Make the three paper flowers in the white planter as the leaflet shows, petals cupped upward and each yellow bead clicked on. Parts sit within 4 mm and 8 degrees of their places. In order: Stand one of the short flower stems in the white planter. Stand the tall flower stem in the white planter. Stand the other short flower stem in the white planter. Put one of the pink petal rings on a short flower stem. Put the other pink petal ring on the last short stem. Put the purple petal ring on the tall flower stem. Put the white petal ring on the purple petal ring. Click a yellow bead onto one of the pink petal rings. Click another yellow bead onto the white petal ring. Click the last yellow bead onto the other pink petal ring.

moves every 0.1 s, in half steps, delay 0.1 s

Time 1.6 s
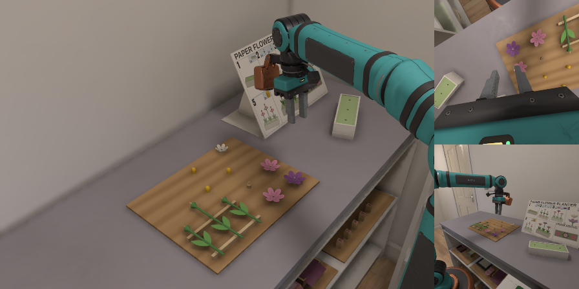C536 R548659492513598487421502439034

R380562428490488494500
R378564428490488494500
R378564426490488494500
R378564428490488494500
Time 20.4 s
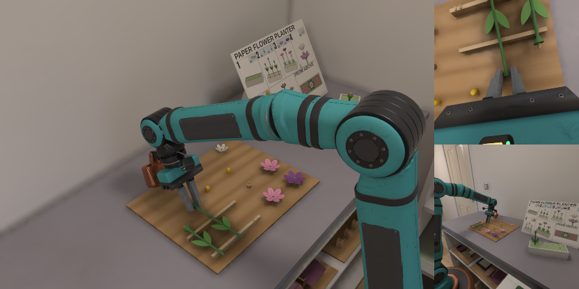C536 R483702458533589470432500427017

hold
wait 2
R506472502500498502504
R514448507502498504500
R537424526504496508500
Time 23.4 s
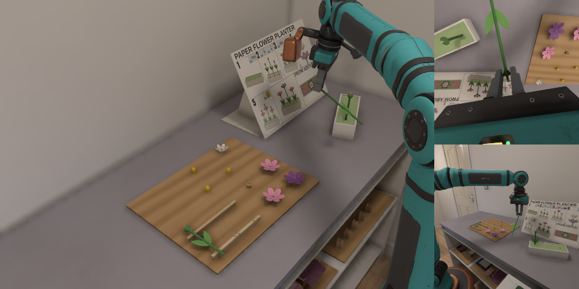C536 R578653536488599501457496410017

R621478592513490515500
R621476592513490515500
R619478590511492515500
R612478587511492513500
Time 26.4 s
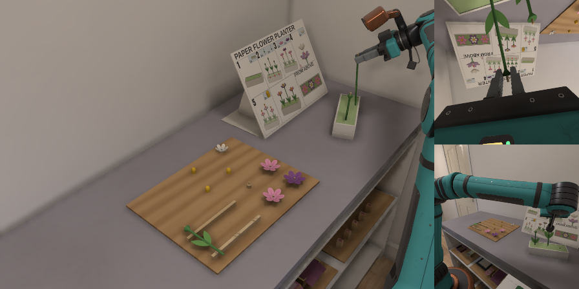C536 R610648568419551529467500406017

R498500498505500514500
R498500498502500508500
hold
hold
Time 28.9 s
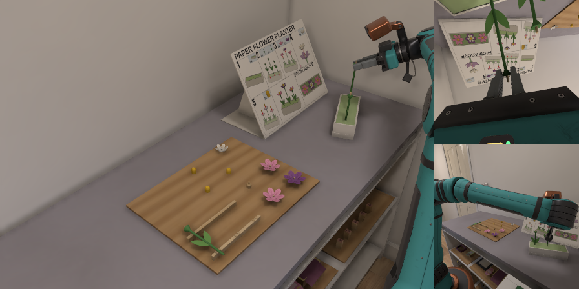C536 R610654568415544530467500406017

R500512496
R500514498
R498514498
R498514498
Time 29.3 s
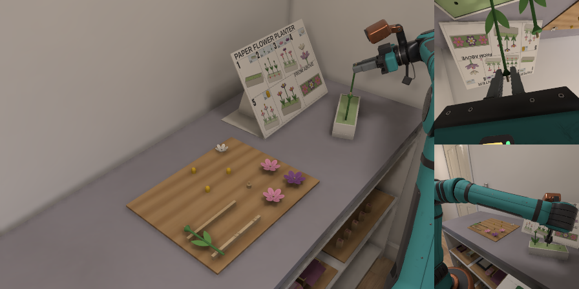C536 R610656568415544530467500406017

R498512496
R500512496
R500512498
R500512498
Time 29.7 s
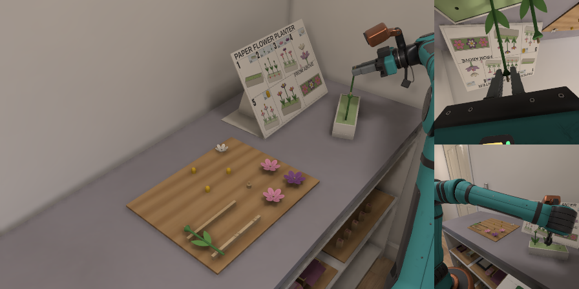C536 R610658568415544530467500406017

R500510498
hold
hold
hold
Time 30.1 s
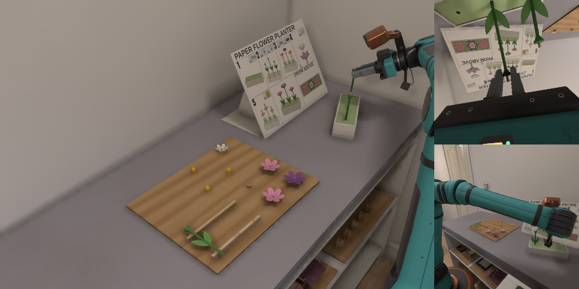C536 R610660568415544530467500406017

hold
R498496498500500500514
hold
hold
hold
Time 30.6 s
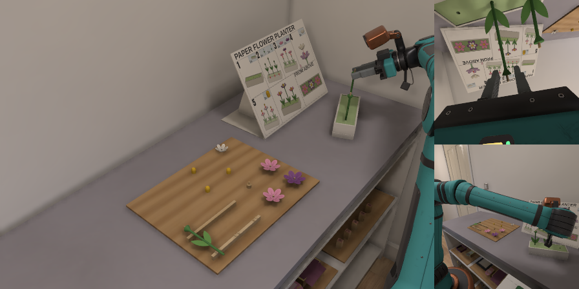C536 R609660568415544530467500406031

R498484496498500498500
R498460494498502496500
R481440479494502490500
R458432456489504483500
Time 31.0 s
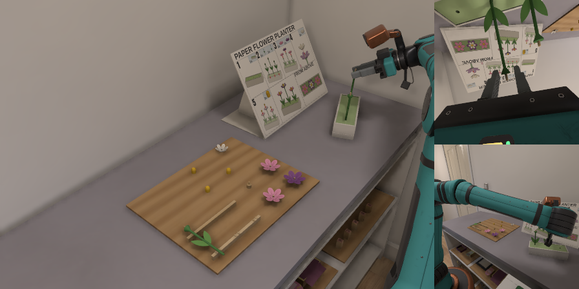C536 R609657568416545530467500406031

R429450431487506477500
R407480410485508473500
R397510401483508471500
R393526395483508471500
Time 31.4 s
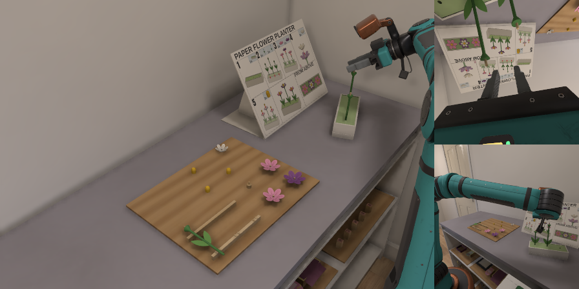C536 R599651558423557529463497407031

R391534395483508471500
R391536393483508471500
R391536393483508471500
R391536391483506471500
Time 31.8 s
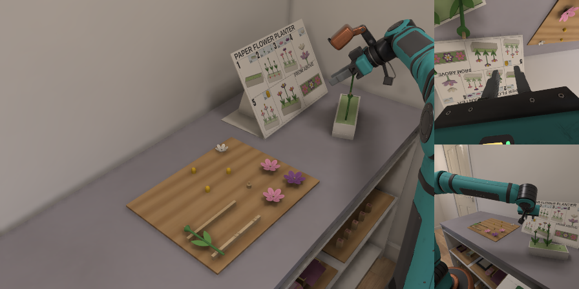C536 R583656543434570526459495409031

R393536391483506471500
R391536391483506471500
R393534393483508471500
R391534393483508471500
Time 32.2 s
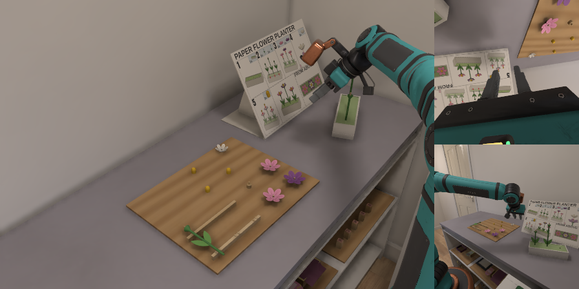C536 R569662529445580522455493411031

R393534391483508473500
R393534391483506473500
R393534391483506473500
R393534393483506473500
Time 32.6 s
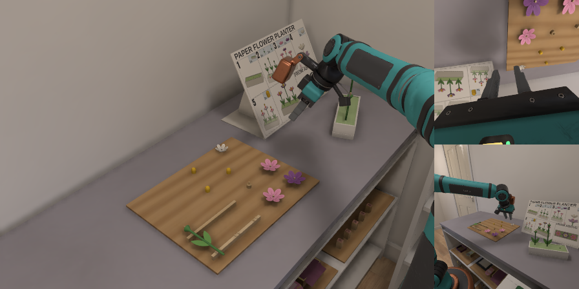C536 R550668511460590515450492414031

R393534393483508473500
R393534393483508473500
R393532391483508473500
R393532391483506473500
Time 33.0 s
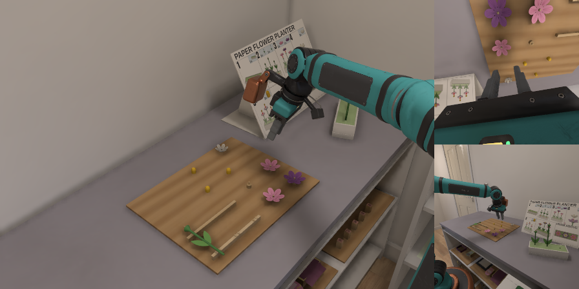C536 R534674495475596508445493417031

R393532391483506471500
R393532391483506471500
R391532391481508473500
R393532391481508473500
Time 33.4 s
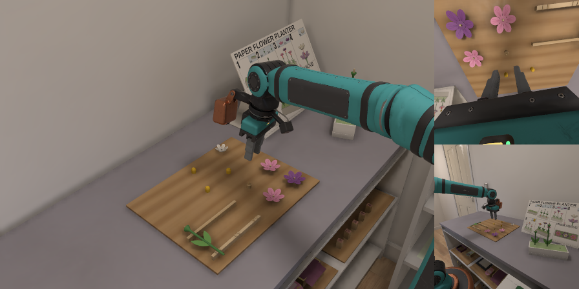C536 R520678480488599502442494419031

R393532391481508473500
R393532391481508473500
R391530391481508473500
R391530391481508473500
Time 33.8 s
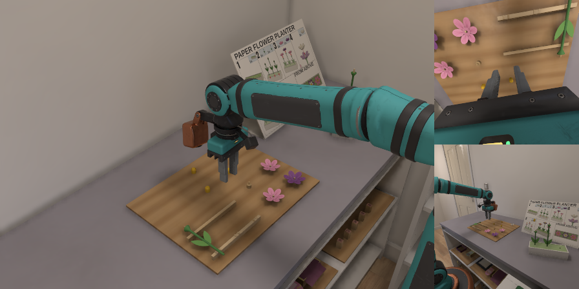C536 R502684462505600492437497422031

R395528395481508473500
R401528401483506475500
R416522414485506479500
R435518433487504485500
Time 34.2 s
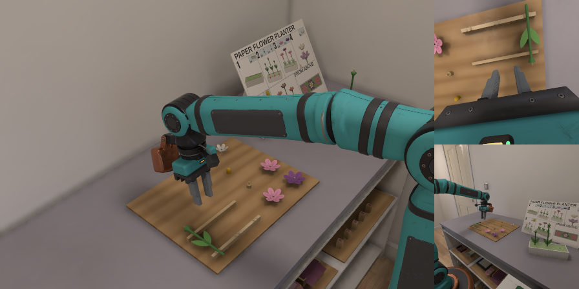C536 R486689447519597483434500425031

R454512452489504489500
R470506469
R483502481
hold
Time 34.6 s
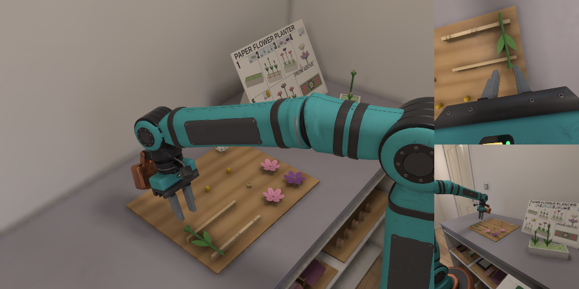C536 R479691439524595479433501426031

R498498494498500500500
hold
hold
hold
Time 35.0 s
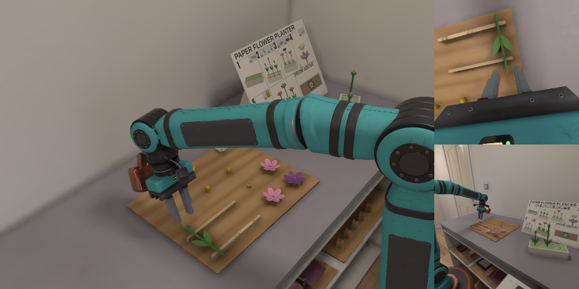C536 R478691438525594477432500426031

hold
hold
R504498502
R506498502
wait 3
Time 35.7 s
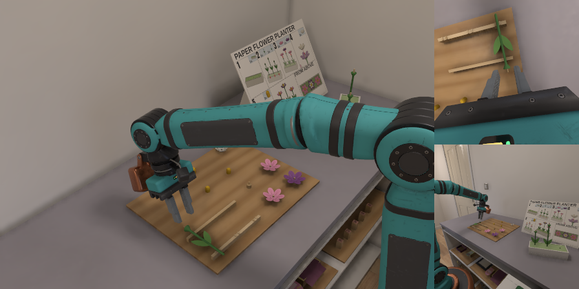C536 R478691438525594477433500426031

hold
R504510498496500496500
R506522498494500492500
R508538496489502487500
R510544494487502487500
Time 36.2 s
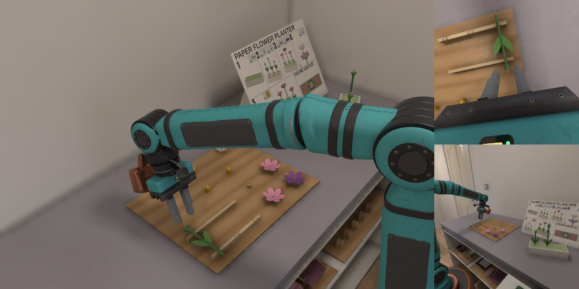C536 R478693438527593476432500426031

R510544494487502487500
R510538494
R508528496494500494500
R506520496
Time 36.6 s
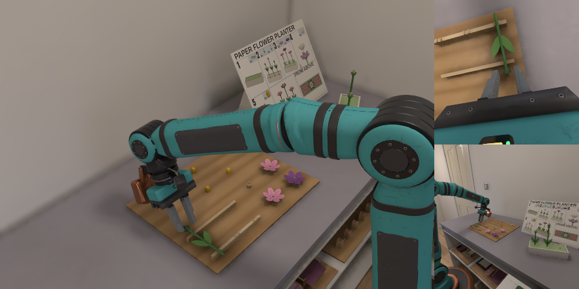C536 R479700437532590470432500427031

hold
hold
hold
R502498500500500500479
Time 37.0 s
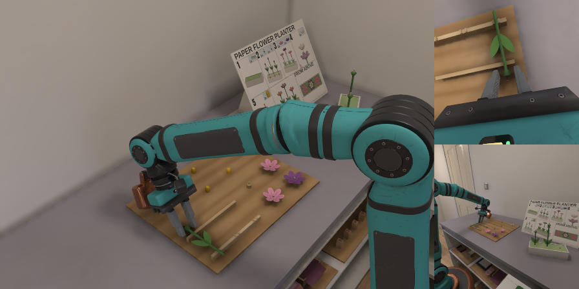C536 R480702437533589469432500427031

hold
hold
hold
hold
hold
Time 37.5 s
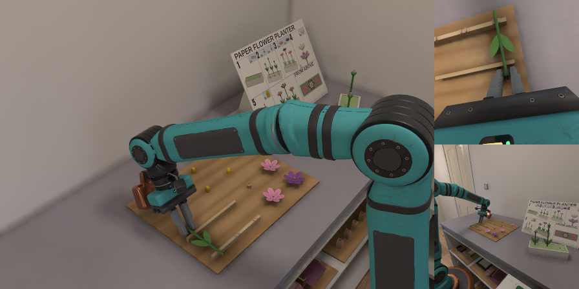C536 R480702437534589469432500427016

R506474502502500502504
R512448509502498504500
R534426530504496508500
R559418555507494512500
R580422578509494514500
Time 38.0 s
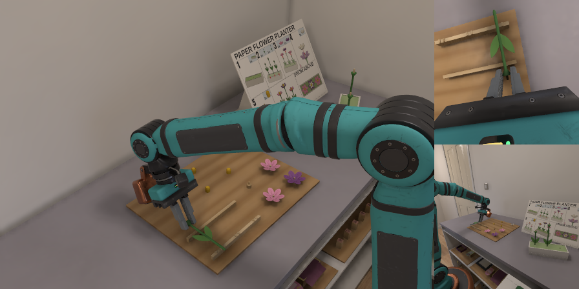C536 R481697439532590470433500426017

R595428591511492515500
R601436597511492515500
R603440599511492515500
R605440601513492515500
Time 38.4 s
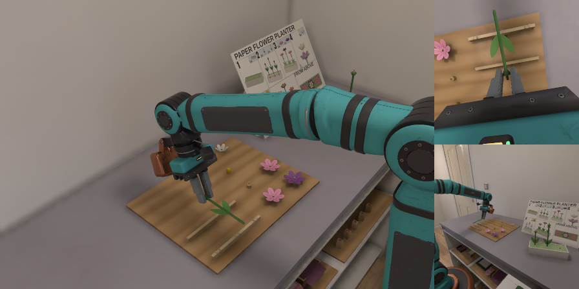C536 R493686451526593475435497424017

R605440601513492515500
R605440601513492515500
R605442601511492515500
R605442601511492515500
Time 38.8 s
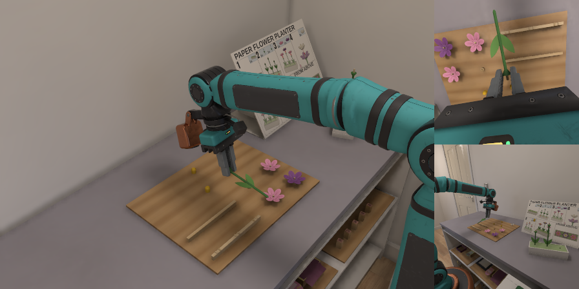C536 R510676469517597481439496421017

R605442603511492515500
R605444603513492515500
R605444603513492515500
R607446603513492515500
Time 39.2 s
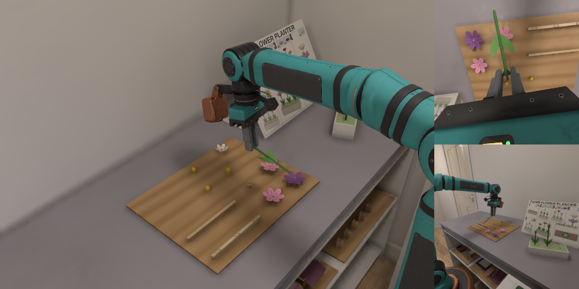C536 R526668484509599487442495419017

R607448605513492513500
R607450605513492513500
R607452605511492513500
R607454605511492515500
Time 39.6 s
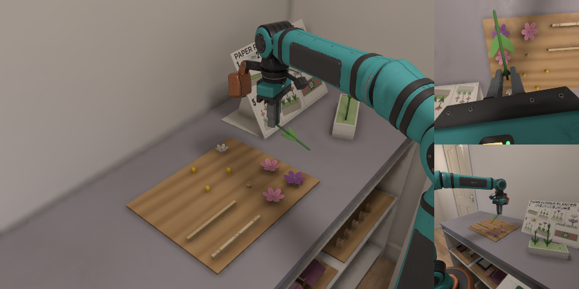C536 R541660500502600493446495416017

R607456607511492515500
R607458607511492515500
R609460607513492515500
R609462605513492515500
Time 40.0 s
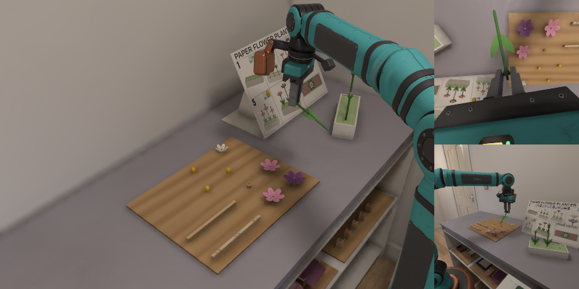C536 R557653517493600498450495414017

R609464605513492515500
R607464605511492515500
R607466607511492515500
R609468607511492515500
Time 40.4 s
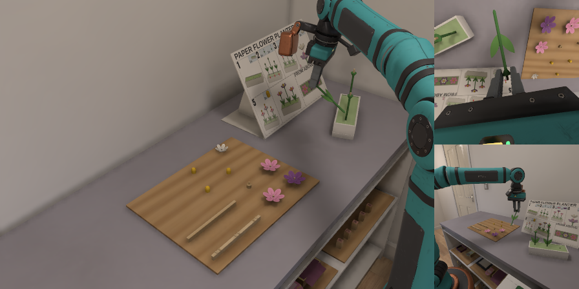C536 R573648533484599503454495411017

R609470607511492515500
R609472605511494515500
R607472605511494515500
R607472605511492515500
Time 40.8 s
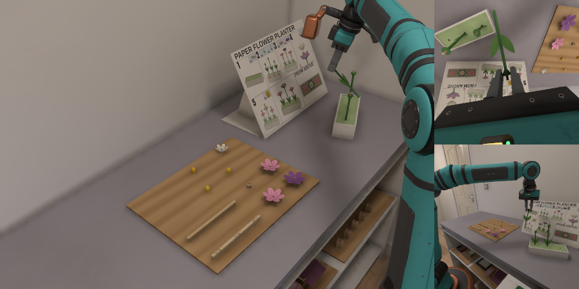C536 R587644548477597507458496409017

R607472605513492515500
R607476605513492515500
R607484603511492515500
R603508601511492515500
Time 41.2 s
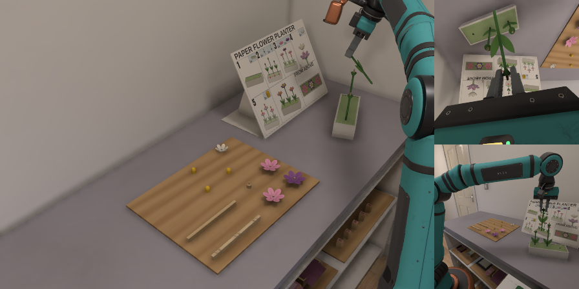C536 R606640566467594511462498407017

R595536593511492515500
R572568573511494515500
R548586550509496512500
R527584525506498508500
